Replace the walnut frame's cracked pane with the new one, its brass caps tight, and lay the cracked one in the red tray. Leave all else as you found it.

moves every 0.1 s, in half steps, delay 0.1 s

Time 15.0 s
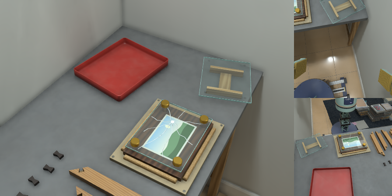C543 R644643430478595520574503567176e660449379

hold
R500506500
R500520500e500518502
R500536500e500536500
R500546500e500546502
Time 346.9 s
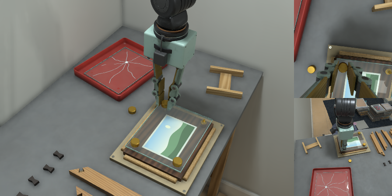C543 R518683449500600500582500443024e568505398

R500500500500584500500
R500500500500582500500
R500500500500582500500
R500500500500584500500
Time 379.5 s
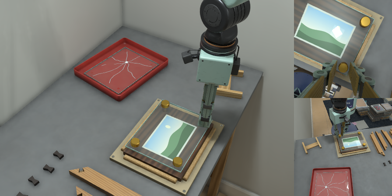C543 R547683432500600500521500598034e581492394

hold
R500500500500466500500
R500500500500430500500
R500500500500416500500
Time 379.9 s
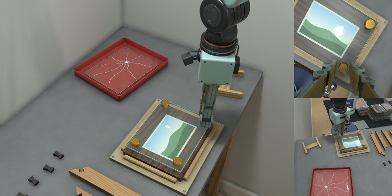C543 R547683432500600500504500600034e581492394

R500500500500416500500
R500500500500418500500
R500500500500418500500
R500500500500418500500
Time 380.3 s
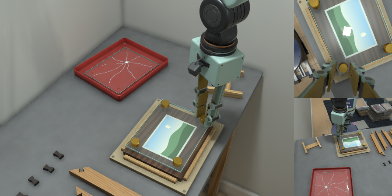C543 R547683432500600500438500579034e580492394

R500500500500416500500
R500500500500416500500
R500500500500418500500
R500500500500418500500
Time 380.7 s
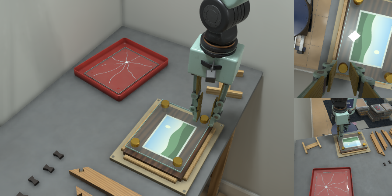C543 R547683432500600500404500528034e580492394

R500500502500418500500
R500500502500418500500
R500500500500418500500
R500500498500418500500
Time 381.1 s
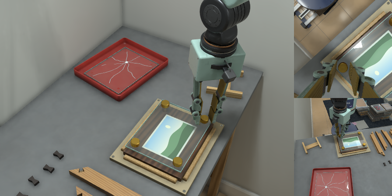C543 R547683433500600500406500467034e580492394

R500500500500418500500
R500500500500416500500
R500500500500416500500
R500500500500418500500
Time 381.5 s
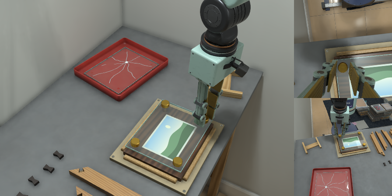C543 R547683432500600500443500418034e581492394

R500500500500418500500
R500500500500418498500
R502500500500418498500
R500500500500418500500
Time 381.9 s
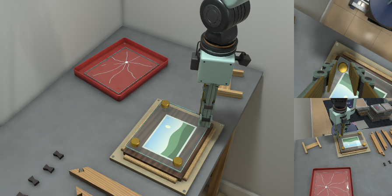C543 R547683433500600500493500400034e580492394

R500500500500418500500
R500500500500416500500
R500500500500416500500
R500500500500418500500
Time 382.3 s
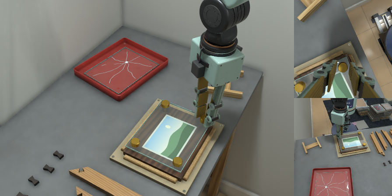C543 R547683433500600500560500420034e580492394

R500500500500418500500
R500500500500418500500
R500500500500418500500
R500500500500418500500
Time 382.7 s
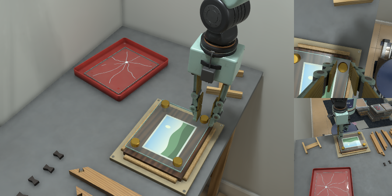C543 R547683433500600500592500462034e580492394

R500500500498416500500
R500500500498416500500
R500500500500424500466
R500500500500452500500
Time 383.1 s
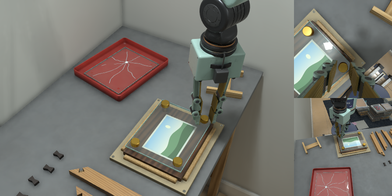C543 R547683433500600500596500529034e581492394

hold
hold
hold
hold
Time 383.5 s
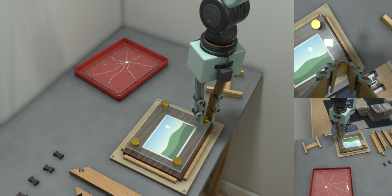C543 R547683433500600500593500536024e581492394

hold
hold
R500502500500534500500
R500502500502568500500
R500502500502584500500
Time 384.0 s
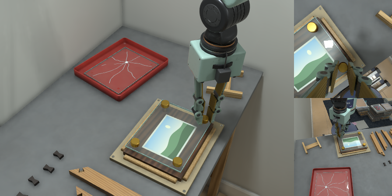C543 R547683433500600500598500520024e581492394

R500502500500584500500
R500500500498584500500
R500500500498582500500
R502500500502582500500
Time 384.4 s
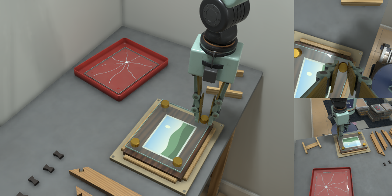C543 R547683433500600499588500452024e581492394

R502500500502582500500
R502500500500584500500
R500500500498584500500
R502500500500582500500
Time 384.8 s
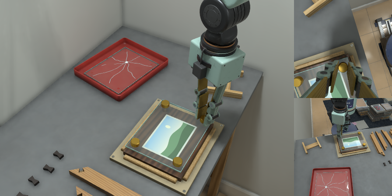C543 R547683433500600500543500410024e581492394

R502500500500582498500
R502500500500584500500
R502500498500584500500
R502500498500582500500
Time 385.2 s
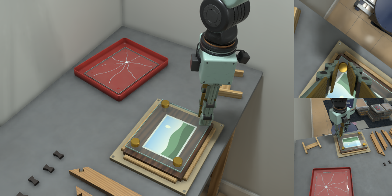C543 R547683433499600500490500400024e581492394

R500500498500582498500
R502500498500582500500
R502500498500584500500
R502500498500584500500
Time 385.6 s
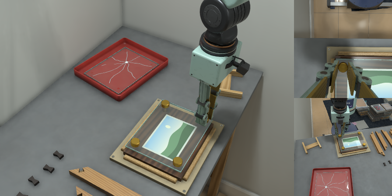C543 R547683433500600501428500430024e581492394

R500500498498582500500
R500500498498582500500
R500500498500584500500
R500500498500584500500
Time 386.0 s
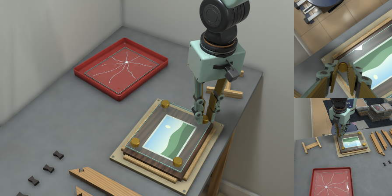C543 R547683433500600500401500485024e580492394

R500500498500582500500
R500500498498582500500
R500500498500584500500
R500500498500584500500
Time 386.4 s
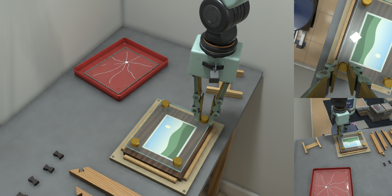C543 R547683433501600500411500545024e580492394

R500500498500582502500
R500500498498582502500
R500500498500584502500
R500500500500584500500
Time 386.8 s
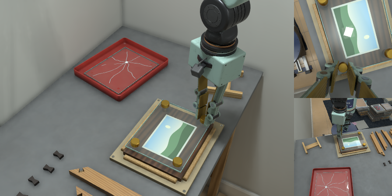C543 R547683433500600500447500585024e581492394

R500500500500582500500
R500500500500582500500
R500500500500576500510
R500500500500548500500
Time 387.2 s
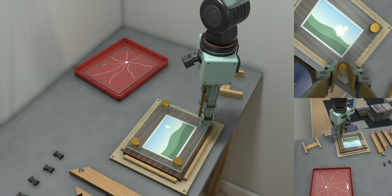C543 R547683433500600500506500600024e580492394

R500500500500518500500
hold
hold
hold
R500500500500464500500
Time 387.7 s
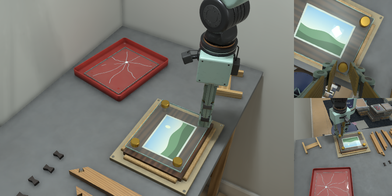C543 R547683433500600500521500598034e580492394

R500500500500430500500
R500500500500416500500
R500500500500416500500
R500500500500418500500
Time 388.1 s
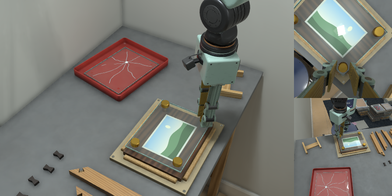C543 R547683433500600500473500596034e580492394

R500500500498418500500
R500500500498418500500
R500500500500416500500
R500500500500416500500
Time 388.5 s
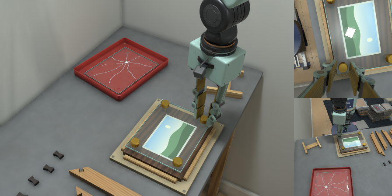C543 R547683433500600500427500568034e580492394

R500500500500418500500
R500500500500418500500
R500500500500418500500
R500500500500418500500
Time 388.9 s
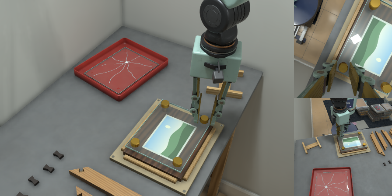C543 R547683433500600500400500505034e580492394

R500500500500418500500
R500500500500418500500
R500500500500418500500
R500500500500416500500
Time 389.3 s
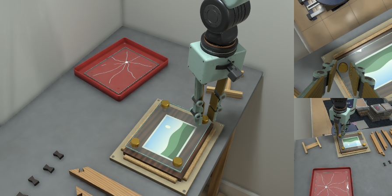C543 R547683433500600500416500446034e581492394

R500500500500416500500
R500500500500418500500
R500500500500418500500
R500500500500418500500
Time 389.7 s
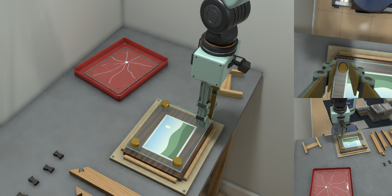C543 R547683433500600500463500407034e581492394

R500500500500418500500
R500500500500418500500
R500500500500418500500
R500500500500418500500
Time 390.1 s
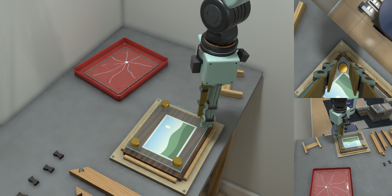C543 R547683433500600500524500403034e581492394

R500500500500416500500
R500500500500416500500
R500500500500418500500
R500500500500418500500
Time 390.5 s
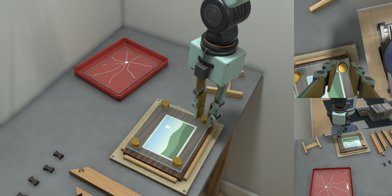C543 R547683433500600500577500436034e581492394

R500500500500418500500
R500500500500418500500
R500500500500418500500
R500500500500418500500
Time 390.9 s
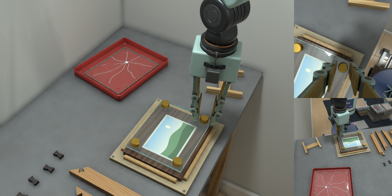C543 R547683433500600500600500492034e581492394

R500500500500422500466
R500500500500452500500
R500500500500484500500
R500502500500498500500
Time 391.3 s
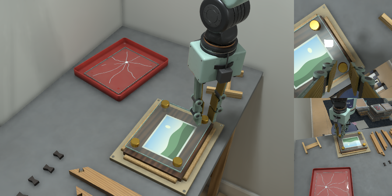C543 R547683433500600500593500536026e580492394

hold
hold
hold
hold
R500502500500536500500
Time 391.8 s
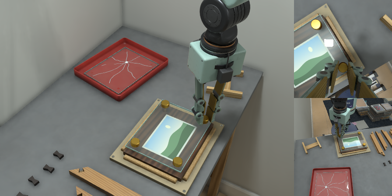C543 R547683433500600500593500537024e581492394

R500502500500570500500
R500502500500584500500
R500502500500584500500
R500500500500584500500
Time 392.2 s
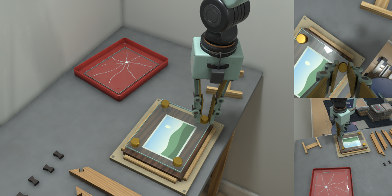C543 R547683433500600500598500481024e581492394

R500500500500584500500
R500500500500584500500
R500500500500582500500
R500500500500582500500
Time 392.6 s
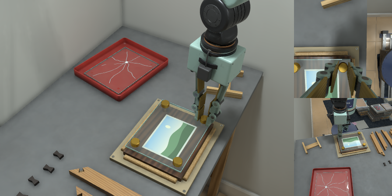C543 R547683433500600500569500427024e581492394

R500500500500582500500
R500500500500584500500
R500500500500584500500
R500500500500582500500
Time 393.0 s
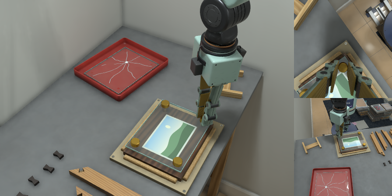C543 R547683433500600500513500401024e581492394

R500500500500582500500
R500500500500584500500
R500500500500582500500
R500500500500582500500
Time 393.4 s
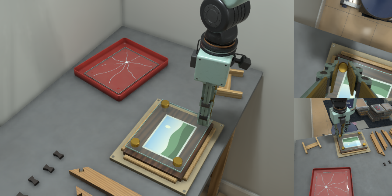C543 R547683433500600500453500412024e581492394

R500500498500584500500
R500500498500584500500
R500500498500582500500
R500500500500582500500
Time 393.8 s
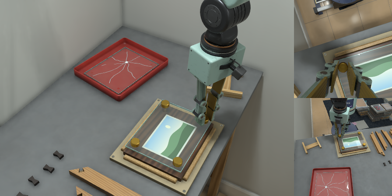C543 R547683433500600500414500449024e581492394

R500500500500582500500
R500500498500582500500
R500500498500582500500
R500500498500584500500
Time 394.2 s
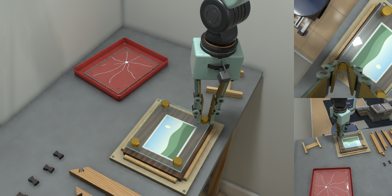C543 R547683433500600501401500516024e580492394

R500500500498584500500
R500500500498582500500
R500500500500582500500
R500500498502582500500
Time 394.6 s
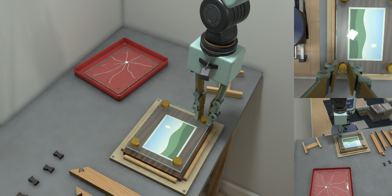C543 R547683433500600500429500571024e580492394

R500500498500582500500
R500500500498584500500
R500500500498584500500
R500500500500584500500
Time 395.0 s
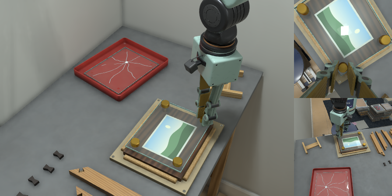C543 R547683433501600499482501598025e580493394

R500500500502580500500
R500500500500552500500
R500500500500518500500
hold
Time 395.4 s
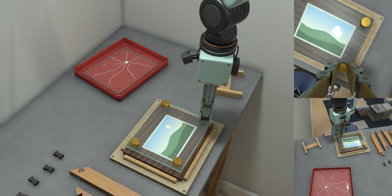C543 R547683433500600500521500598024e580492394

hold
R500500500500514500500
R500500500500526500500
R500500500500522500500
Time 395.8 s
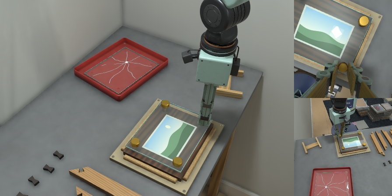C543 R547683433500600500529500596024e581492394

hold
hold
R500500500500502500520
hold
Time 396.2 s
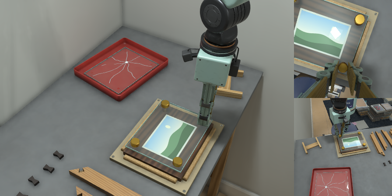C543 R547683433500600500532500595024e581492394

hold
hold
hold
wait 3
R500496500
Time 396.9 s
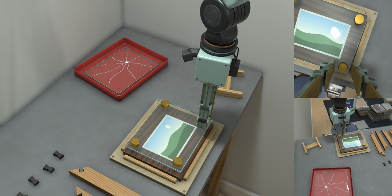C543 R547683433500600500533500594044e581492394

R500492500
R498484498
R494476498502500500540
R484462493506498504540
